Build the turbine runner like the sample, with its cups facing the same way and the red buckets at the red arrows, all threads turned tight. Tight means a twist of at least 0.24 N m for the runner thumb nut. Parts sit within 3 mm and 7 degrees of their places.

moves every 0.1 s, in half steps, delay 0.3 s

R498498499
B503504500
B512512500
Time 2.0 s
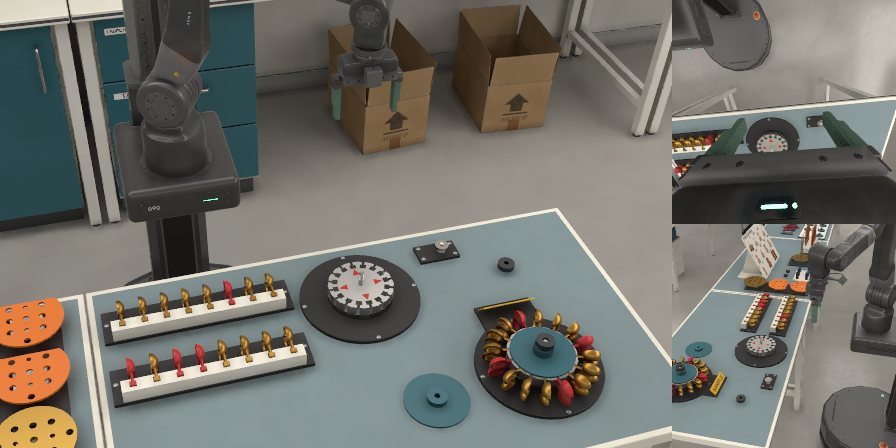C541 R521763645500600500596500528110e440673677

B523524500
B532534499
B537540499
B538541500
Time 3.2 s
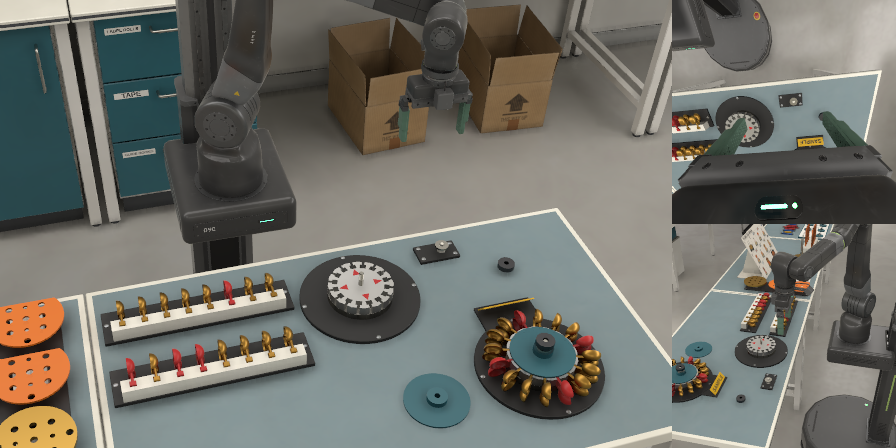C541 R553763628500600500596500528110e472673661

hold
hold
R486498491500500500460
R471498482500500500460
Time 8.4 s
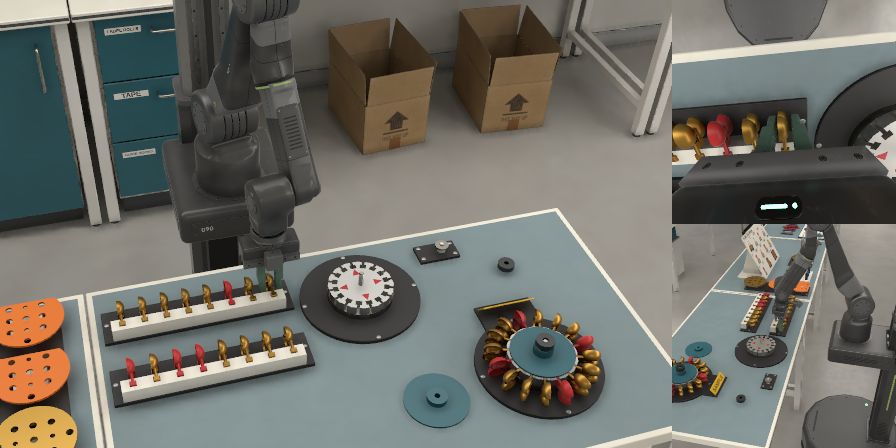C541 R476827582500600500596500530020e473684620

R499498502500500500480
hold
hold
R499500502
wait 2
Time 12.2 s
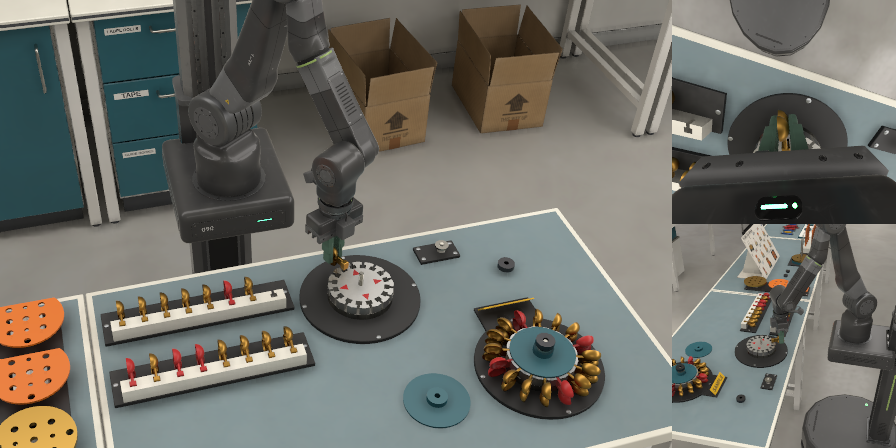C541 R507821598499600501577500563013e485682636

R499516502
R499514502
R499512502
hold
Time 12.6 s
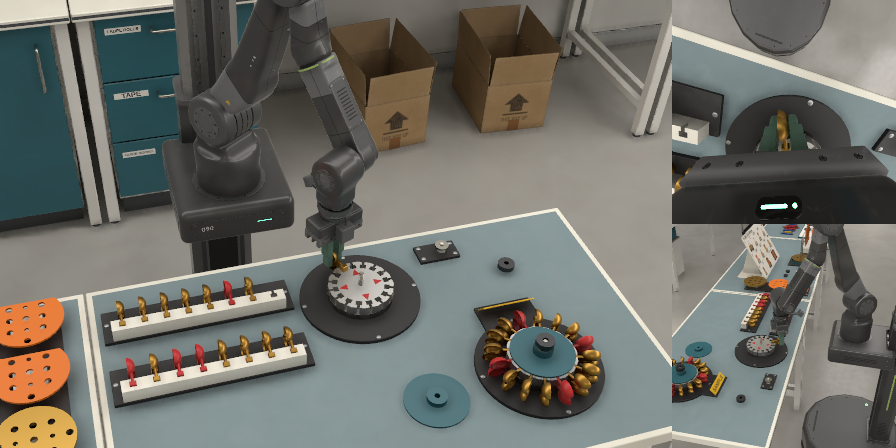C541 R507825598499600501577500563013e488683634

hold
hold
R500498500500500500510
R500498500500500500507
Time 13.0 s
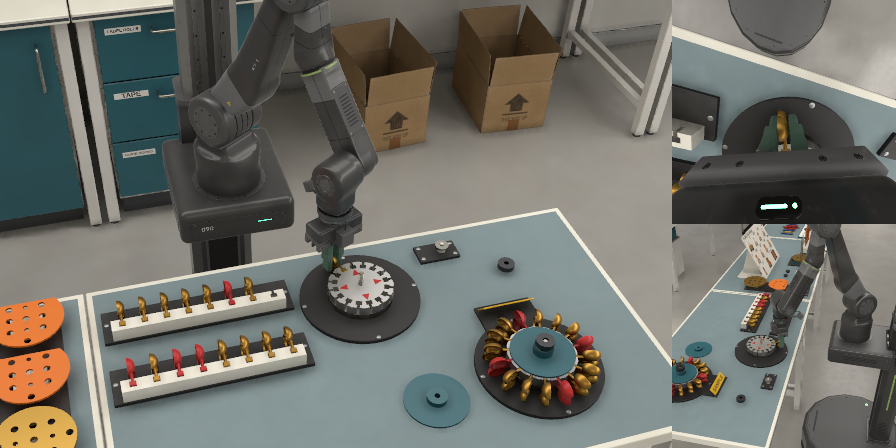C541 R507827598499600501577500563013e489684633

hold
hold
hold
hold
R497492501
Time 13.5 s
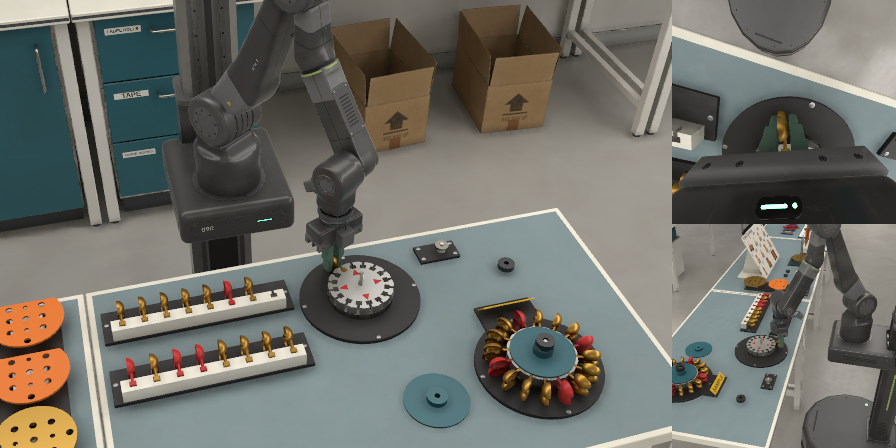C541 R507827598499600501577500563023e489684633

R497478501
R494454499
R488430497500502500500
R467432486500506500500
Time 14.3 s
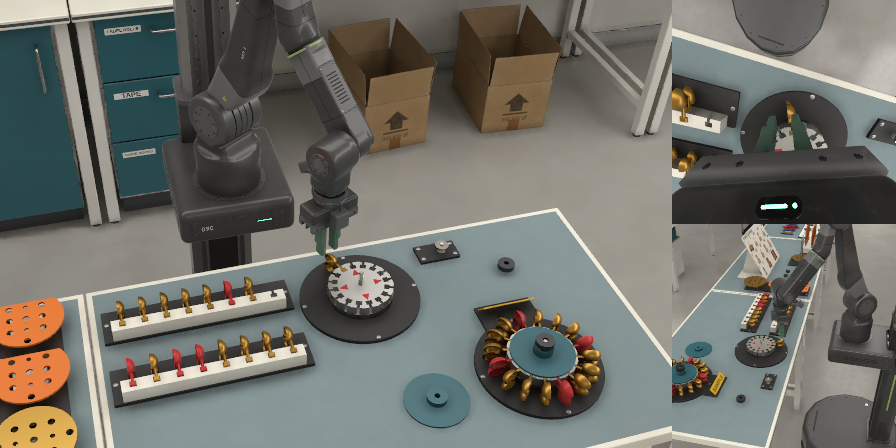C541 R500812595499600501580500559020e475677640

R384500445498534499500
R401512453499528502500
R427528468499518502500
R458548480499508502500
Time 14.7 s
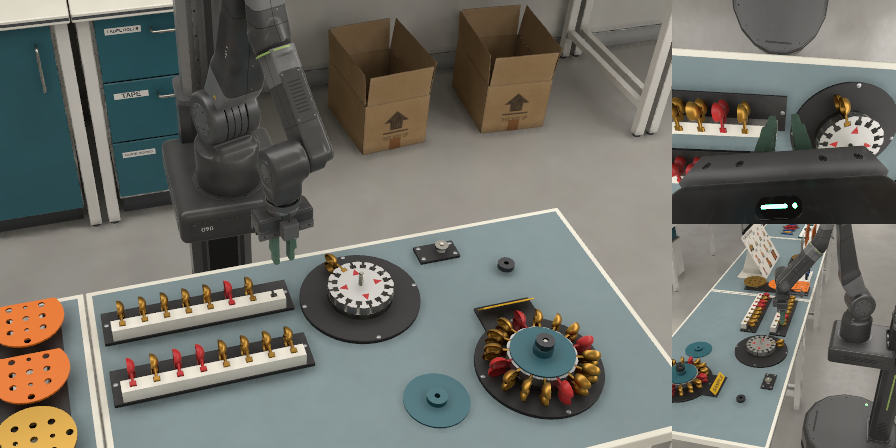C541 R476812584501600501593499538020e465677634

R482564491
R496560498
R499540502
R499520502
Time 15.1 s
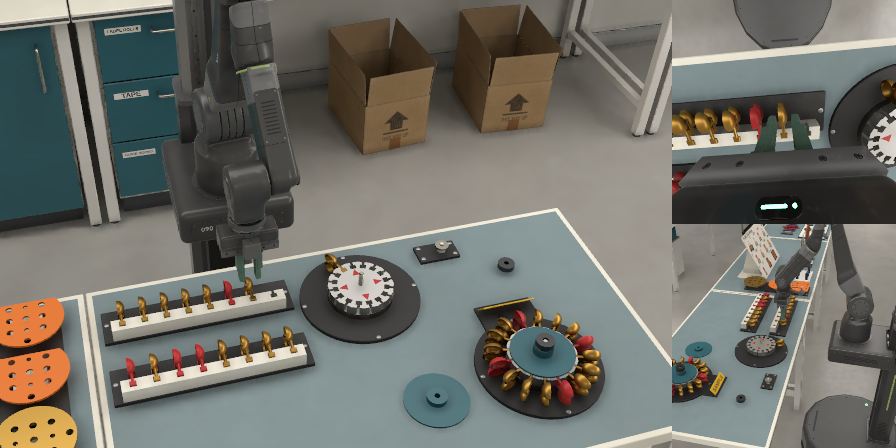C541 R466821579500600501595499530020e465681622

hold
hold
hold
R499500502500500500479
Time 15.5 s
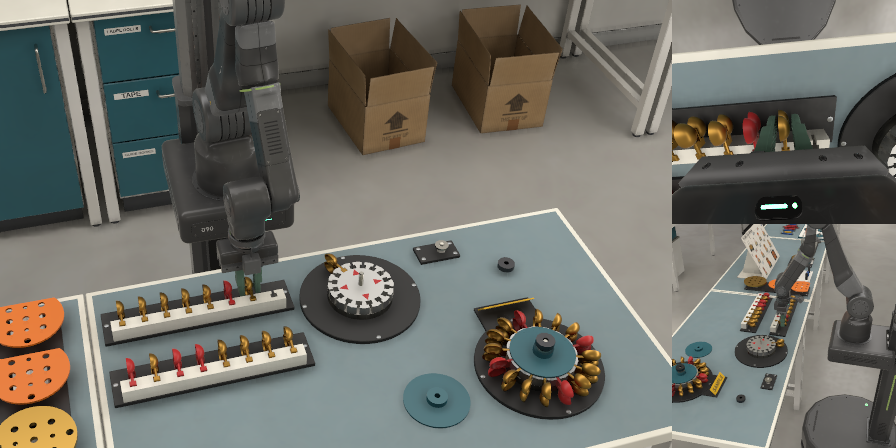C541 R466827579500600501595500530020e467684617

hold
hold
R499498502
hold
hold
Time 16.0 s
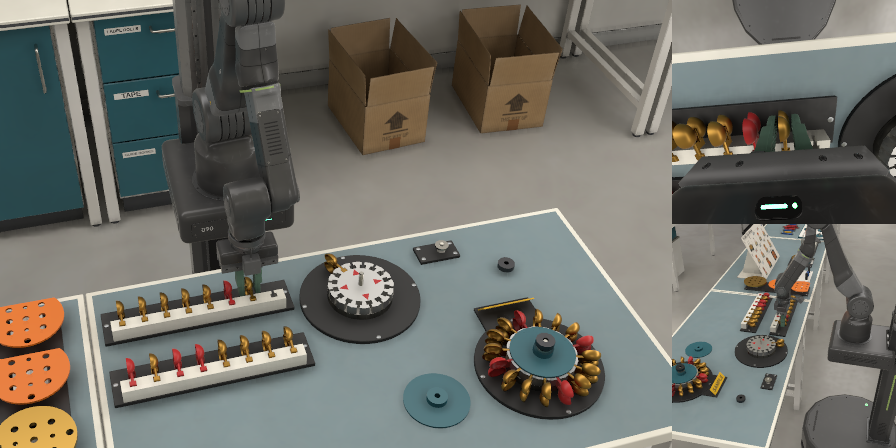C541 R466827579500600501595500530013e467684617

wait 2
R501486503
R501468503
R499442502
R501422503
R509424504500496500500
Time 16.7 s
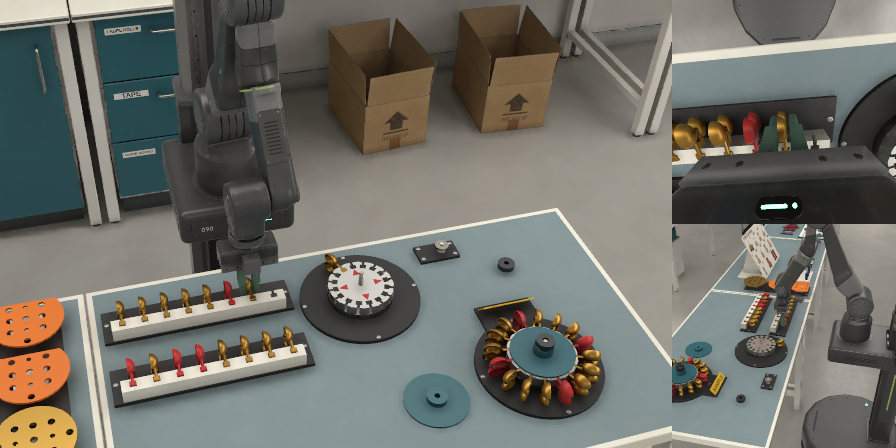C541 R466825579500600501595500530014e466682620

R524442509500486500500
R554470521500466500500
R585490531502446501500
R605498539502432501500
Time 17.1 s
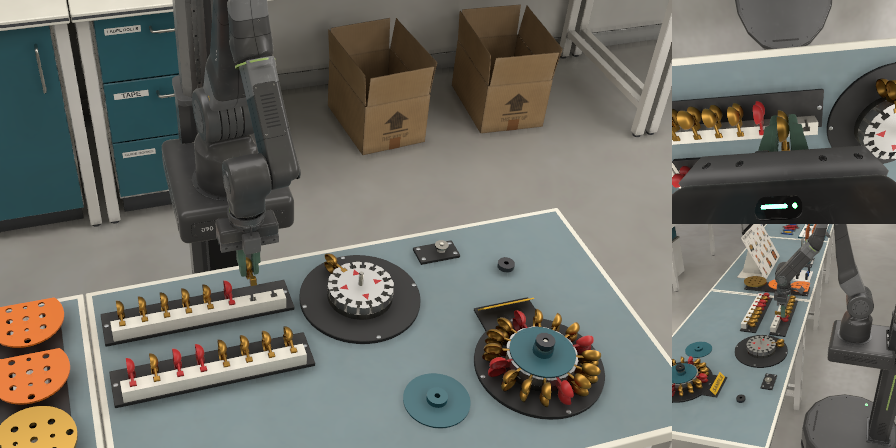C541 R466812579500600500595500531014e462677631

R609502541502426501500
R599512538501432498500
R585526531501446498500
R553544519501466498500
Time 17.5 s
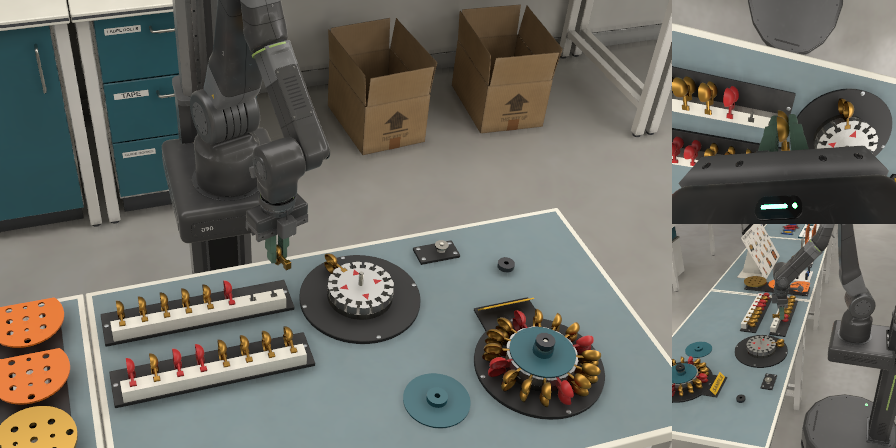C541 R485808586499600501574501568014e469676639

R524556509
R505546503500496500500
R499526502
hold
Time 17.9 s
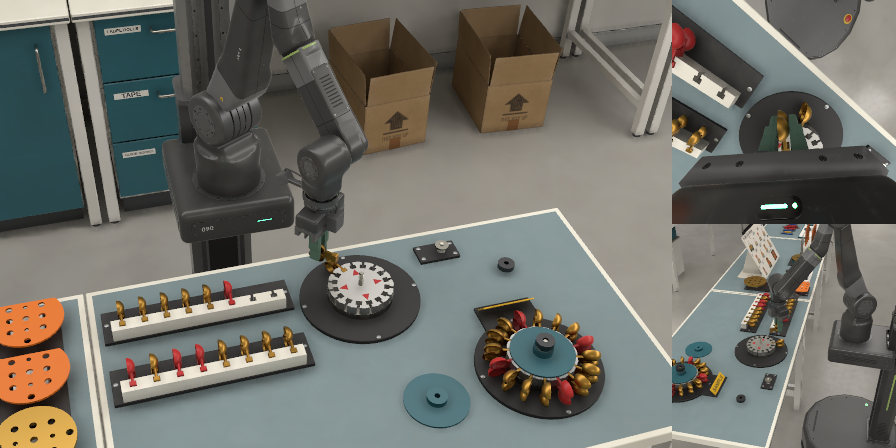C541 R501815591498600501547500588014e480680635

R497502501
hold
hold
R500500500
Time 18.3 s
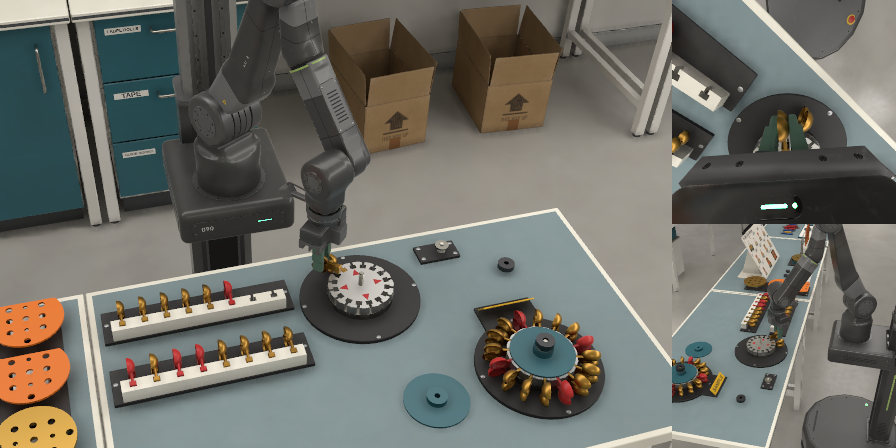C541 R501820592498600501546500589014e482682633

R500504500
R500508500
R500508500
R499510502
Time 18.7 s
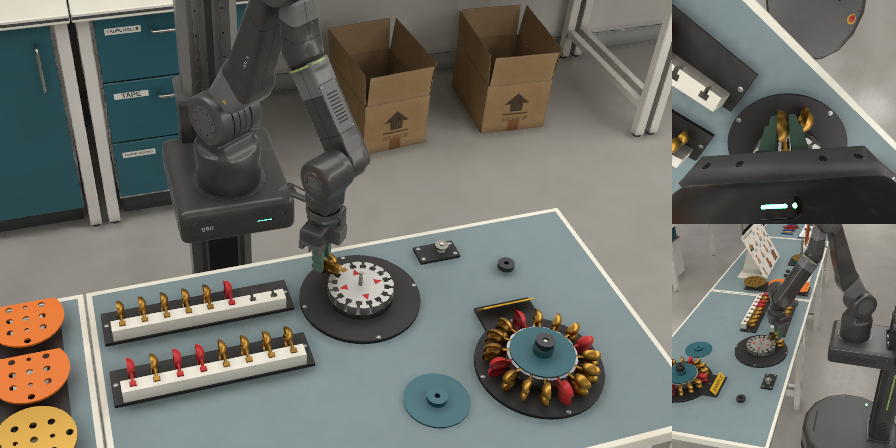C541 R501821591498600501546500589014e483682632

R497512501
R497514501501500498500
R499518502
R499514502
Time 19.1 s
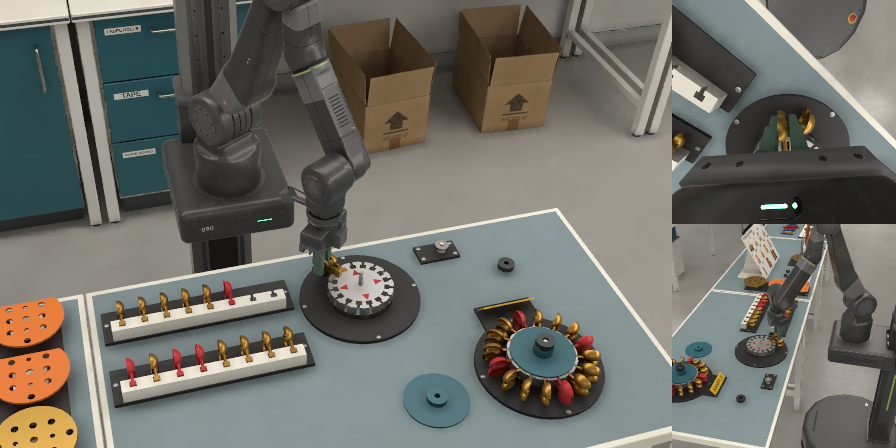C541 R501823591498600501547500589014e484683631

R499510502
hold
hold
hold
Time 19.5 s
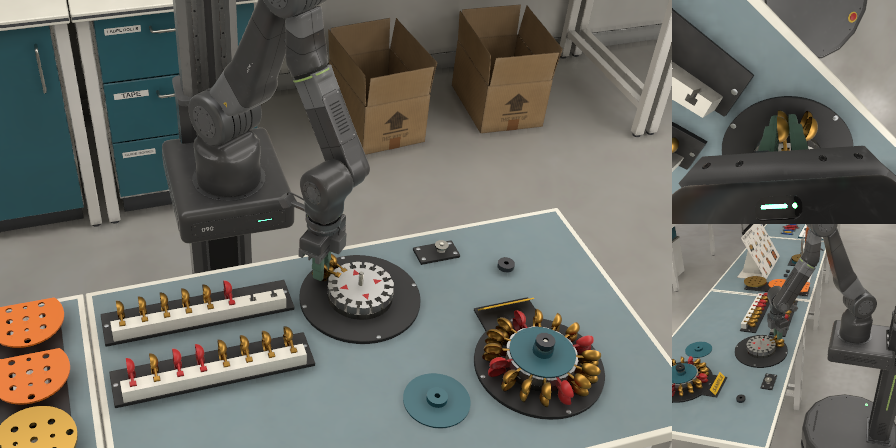C541 R501826591499600501547499589013e486685629

R499500502500500500510
R499500502500500500507
hold
hold
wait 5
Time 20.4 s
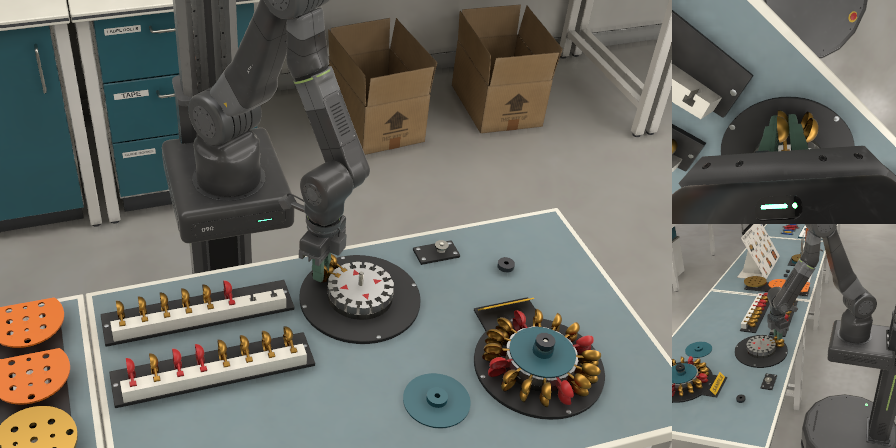C541 R501827591499600501547500588013e487685628

hold
R498490499
R498476499
R496454500
R489430499498502499500
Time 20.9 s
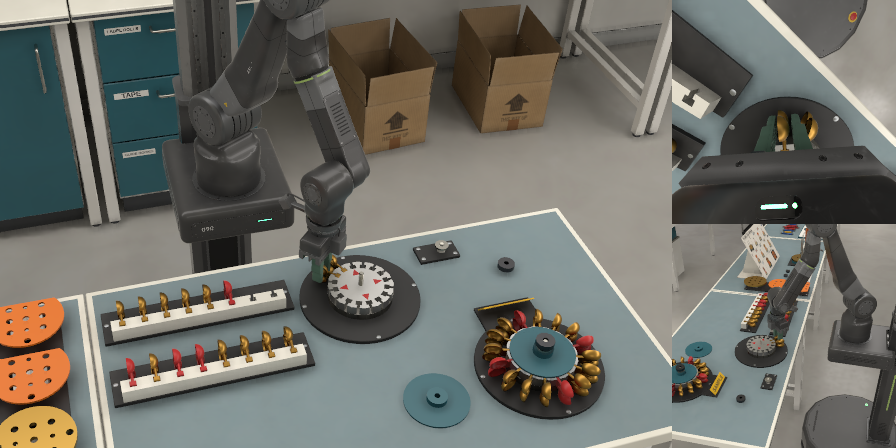C541 R501826591499600501547499589020e486685628

R467430491498510499500
R432456479500520500500
R403482467500534500500
R388496460500548500500
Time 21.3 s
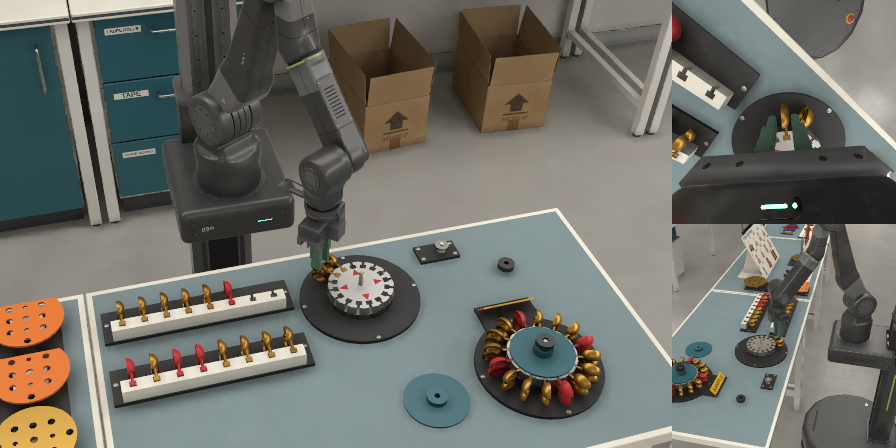C541 R498814591499600500549500587020e476678636

R380500459500556500500
R377500460500560500500
R377500460497558501500
R379502460497552501500
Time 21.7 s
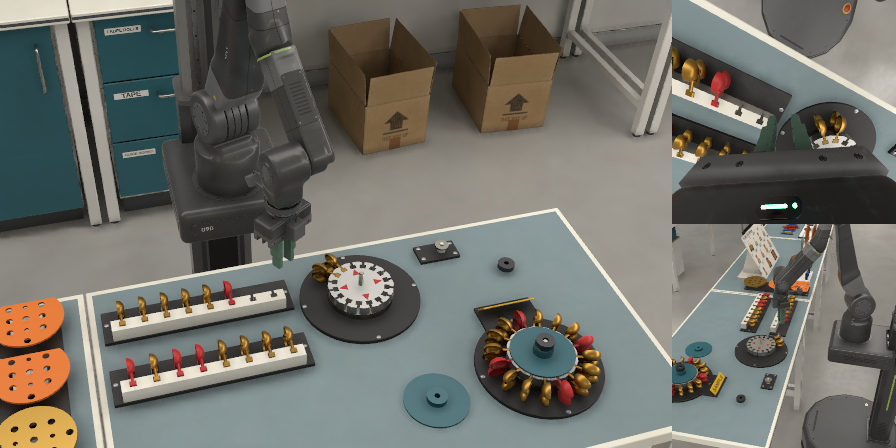C541 R476812583500600501574499567020e466677633

R395512466499540502500
R423528475499526502500
R456548486499514502500
R482564496
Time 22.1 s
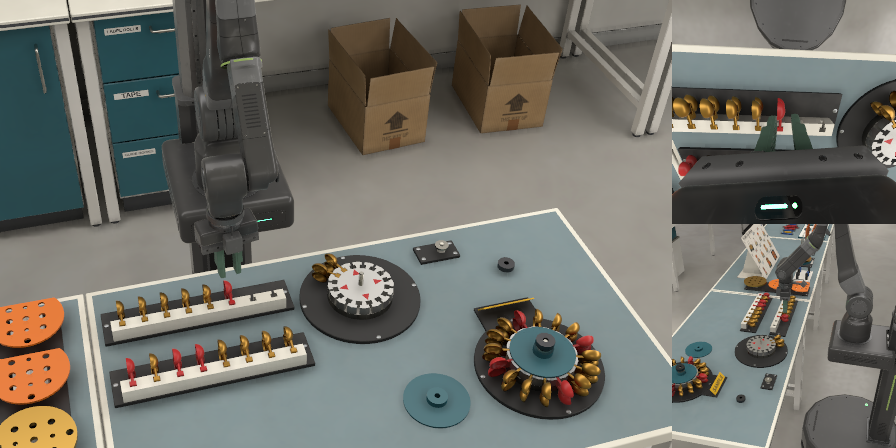C541 R451813575501600500593499535020e456678627

R496560500
R500540500
R501518503
R501506503
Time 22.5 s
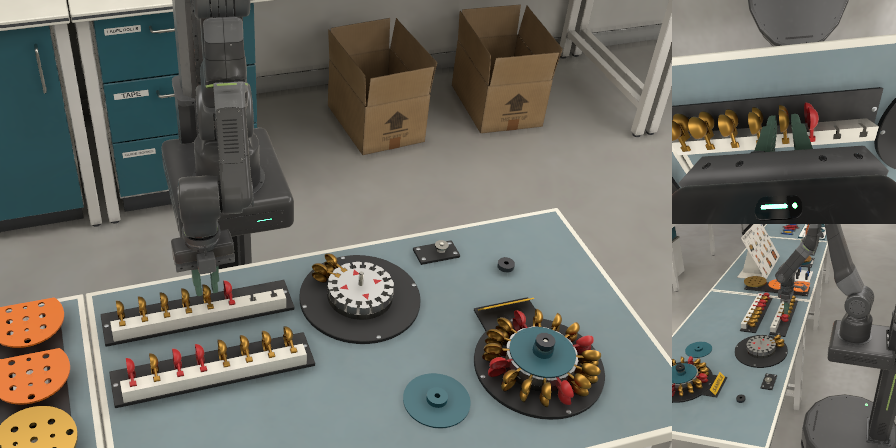C541 R445825573500600500596499530020e455684614

hold
hold
hold
R499498502500500500479
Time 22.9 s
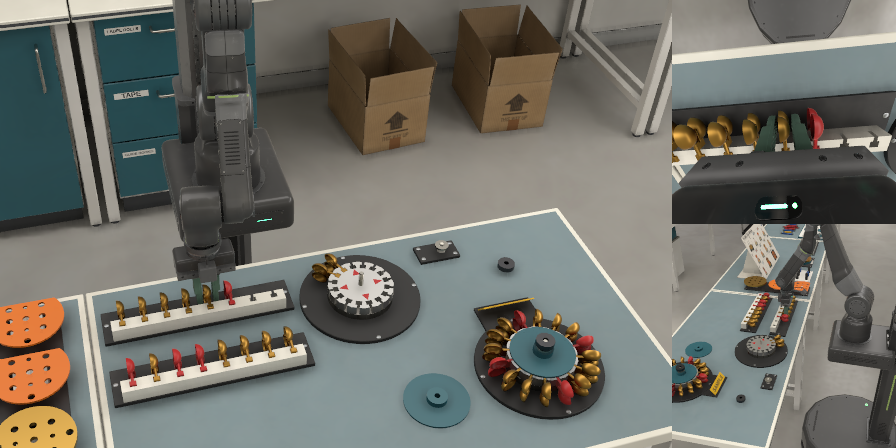C541 R446827573500600500595500530020e456685612

hold
hold
hold
hold
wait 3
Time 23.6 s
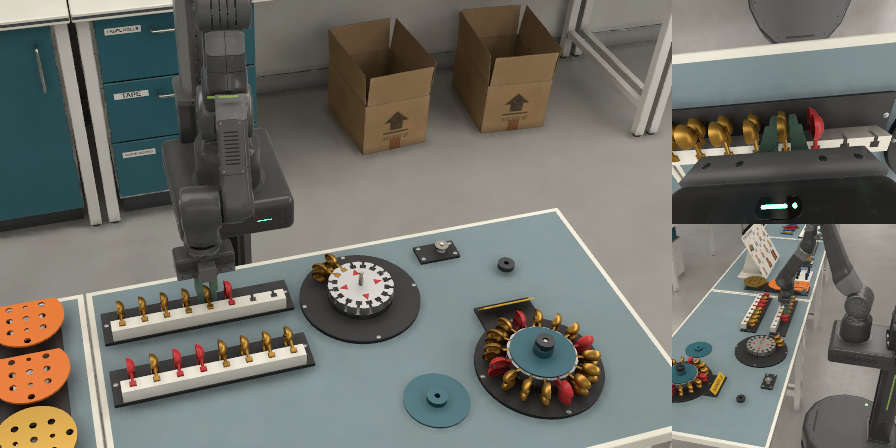C541 R445827573500600500595500530013e456685612

R502486501
R502468501
R499440502
R502418501
R513424506500494500500
R531446510500482500500
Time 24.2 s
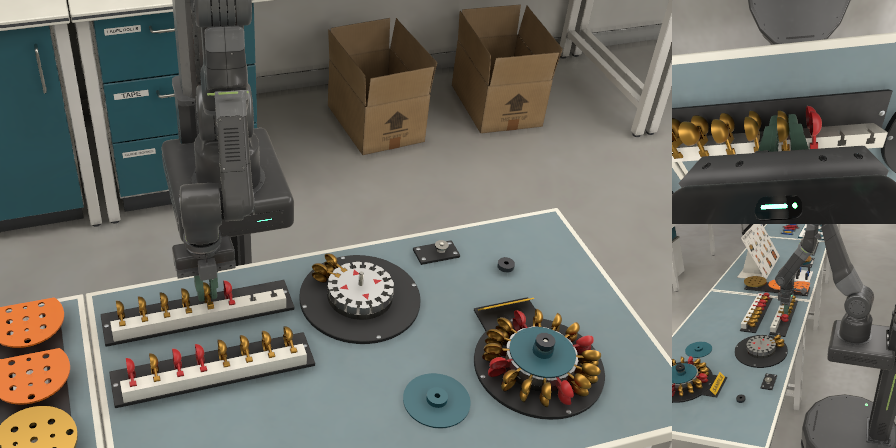C541 R446823573500600501596500530014e455682618

R565472513500460500500
R595490519502440501500
R615498524502426501500
R620500526500420500500
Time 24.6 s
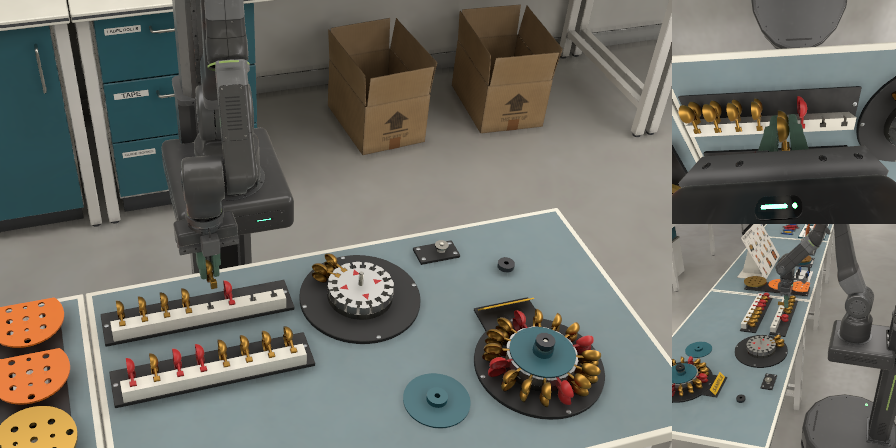C541 R450809574500600500592500539013e456677630

R620500526501418498500
R619502525501418498500
R611510524501426498500
R594524520500440500500
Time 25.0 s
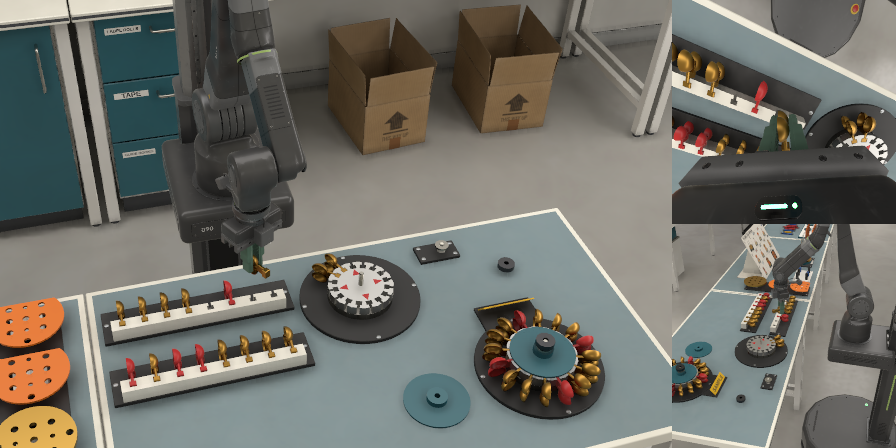C541 R474808578499600500559501581013e466677634

R560542513500464500500
R529554505501484498500
R508546502501494498500
R500528500
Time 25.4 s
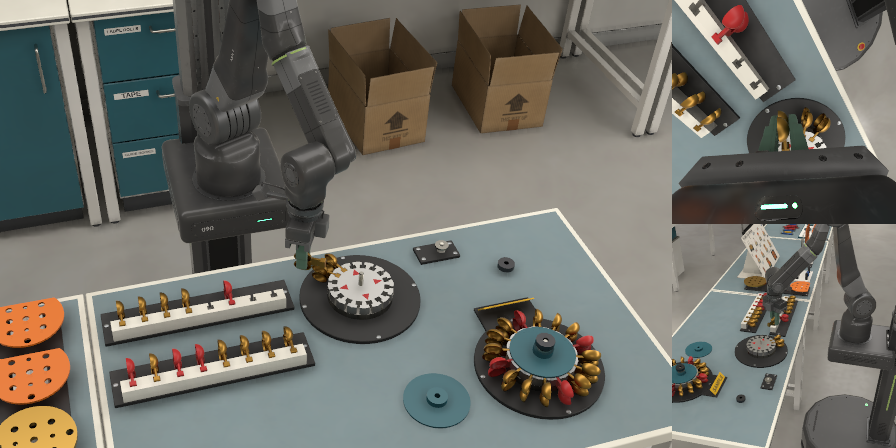C541 R494811582498600500517500599013e474678634

R499512502
hold
hold
R497498501
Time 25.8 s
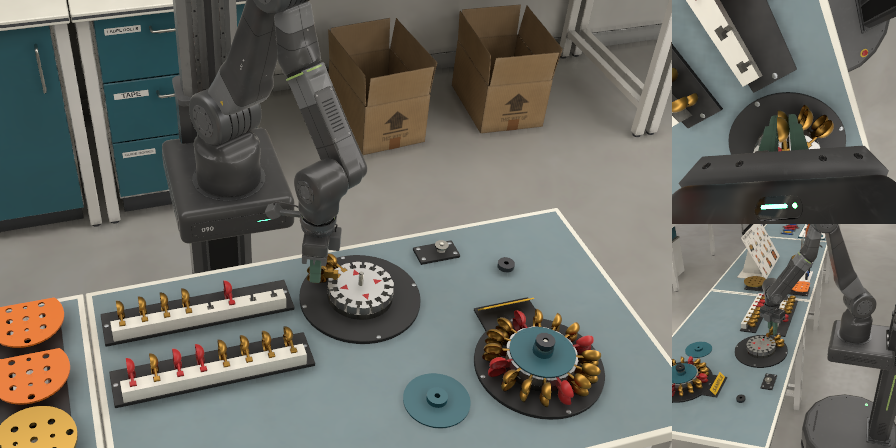C541 R498820583499600501509500600013e481683628

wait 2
R499502502
R499504502
R499506502
R497508501
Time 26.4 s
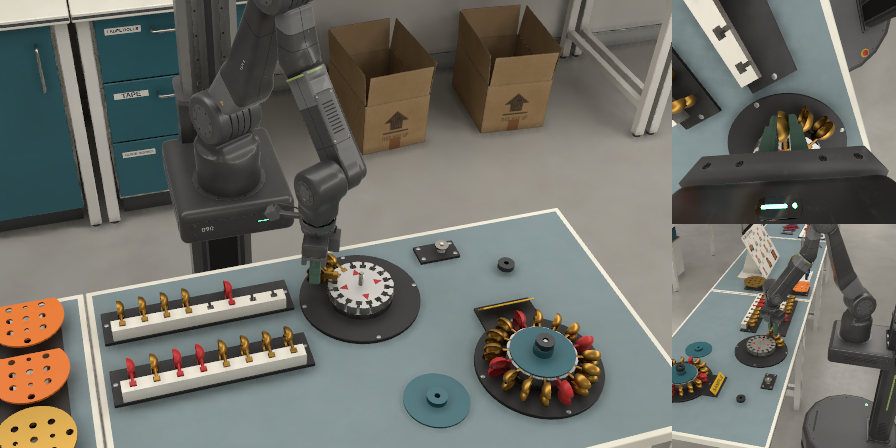C541 R498821583499600500509500600013e481683628

R497510501
R500512500
R499514502
R499514502
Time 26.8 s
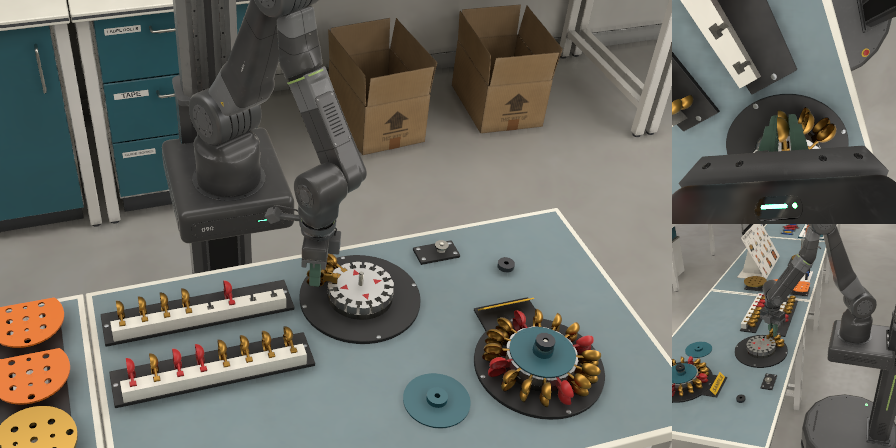C541 R498823583499600500509500600014e482684626

R499514502
R499512502
hold
hold
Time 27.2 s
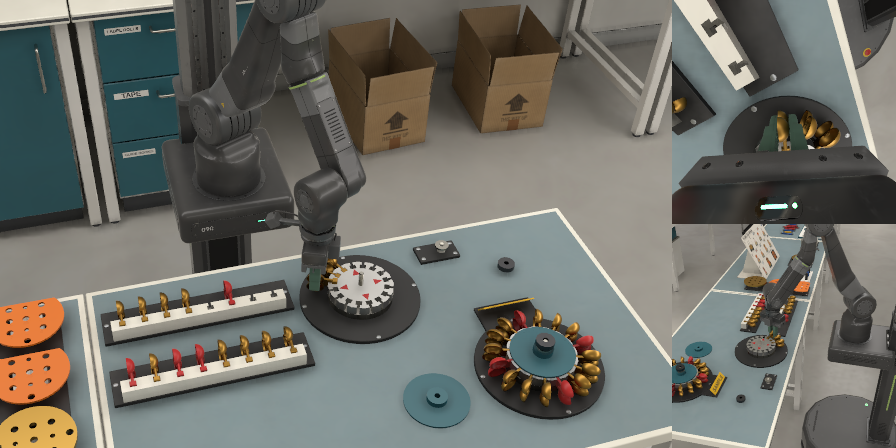C541 R498826583499600500509500600013e484686624

hold
R499498502500500500510
R499498502500500500507
hold
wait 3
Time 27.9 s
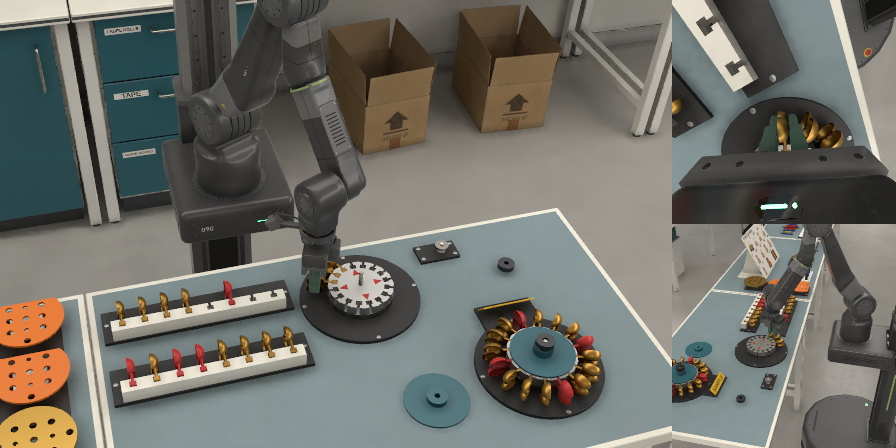C541 R498827583498600500509500600013e485686623

R498492499
R498478499
R496456500499502497500
R490430502499506497500
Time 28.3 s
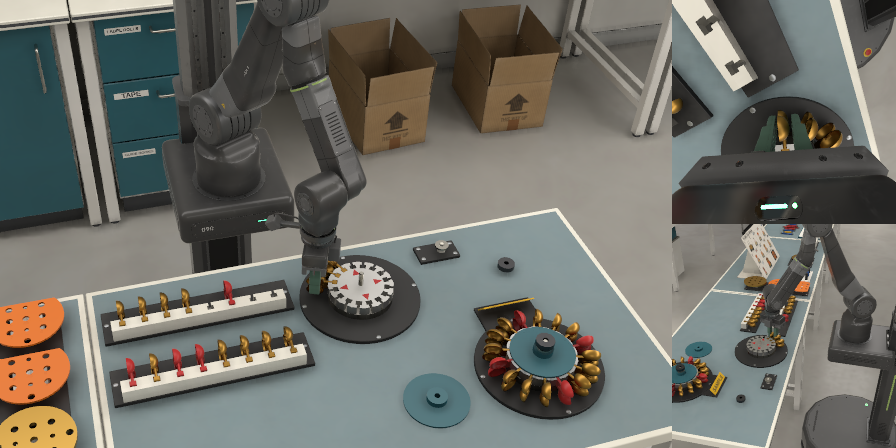C541 R498827583498600501509500600020e485686624

R468430498500526500500
R434454491500552500500
R402482482500576500500
R383494480500590500500
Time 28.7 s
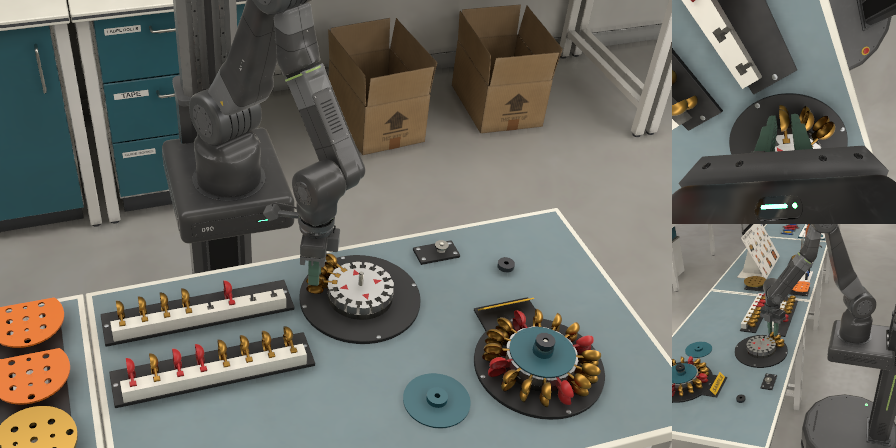C541 R497816583500600500513500599020e476680632

R379500480500596500500
R379502480500596500500
R395512483499582502500
R424528488499558502500
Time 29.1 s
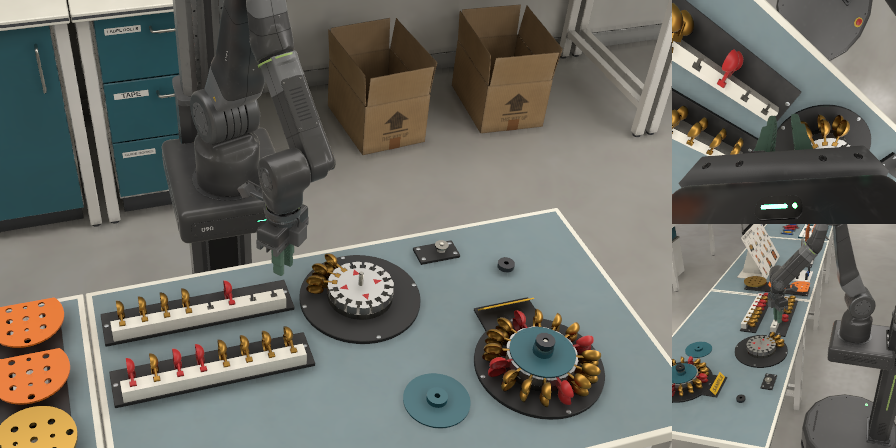C541 R476812579500600500565500576020e465677631

R459548494499534502500
R484564497
R497560501
R499540502500500500500
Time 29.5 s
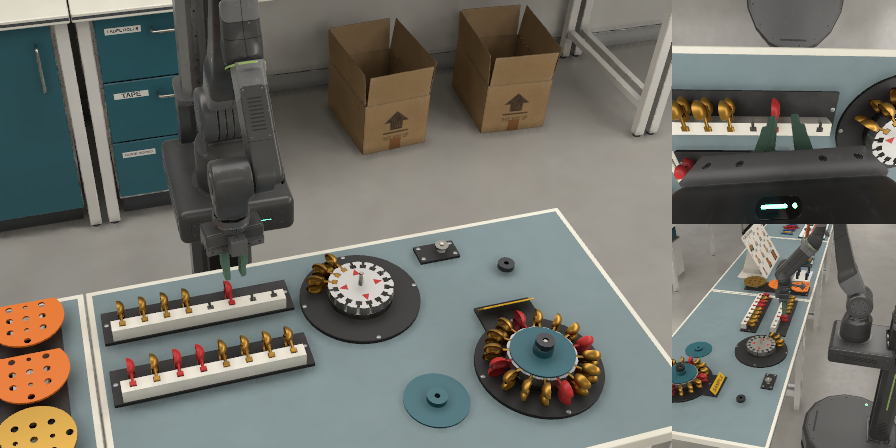C541 R457816576501600500594499533020e459680623

R499518502
hold
hold
hold
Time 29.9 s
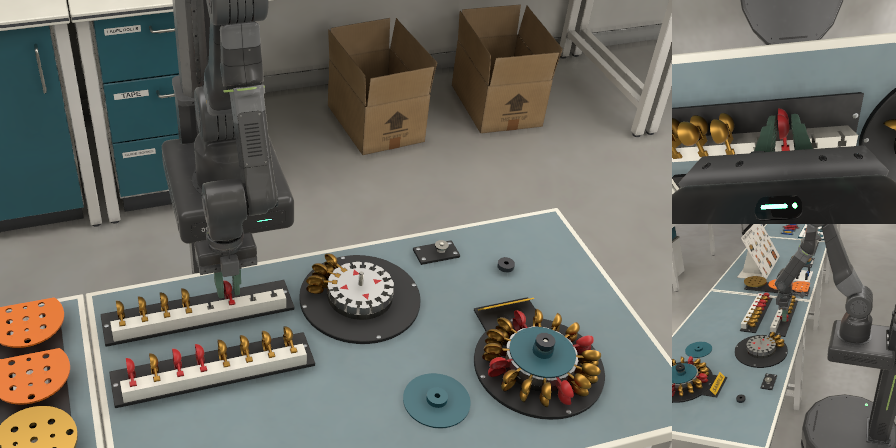C541 R456827576500600501596500530020e462684614

R502500501500500500479
hold
hold
R499498502
hold
